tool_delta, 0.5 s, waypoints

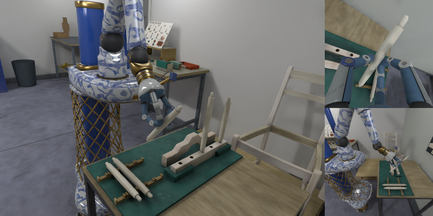R 19 290 571, 38 64 -67, -83 -9 -55, 12, tips 0 -21 145, 6 9 141, -5 9 141. Base. Camera 493, 3 39 92, 100 -7 0

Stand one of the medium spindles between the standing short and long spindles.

R515349445524565504488t500526485i483484485m517484485 B500500500
